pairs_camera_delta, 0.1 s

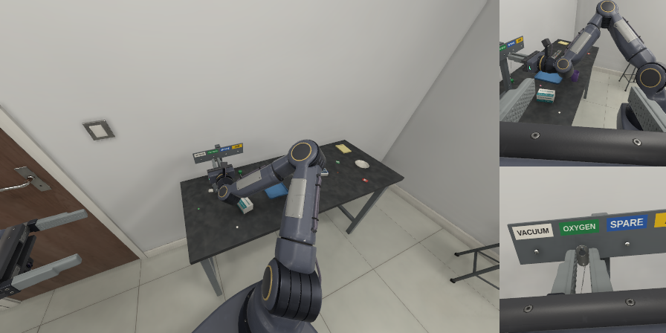R -160 -26 796, -38 -60 70, 93 -24 29, 14. L -355 140 339, 83 -24 51, 55 50 -66, 110. Base. Camera 780, 0 -76 -65

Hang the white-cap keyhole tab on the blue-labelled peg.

R: position x=+34 y=-11 z=+17 rotation rx=+0.4 ry=+0.3 rz=-0.4 grip=-14 | L: position x=+0 y=+0 z=+0 rotation rx=+0.0 ry=+0.0 rz=+0.0
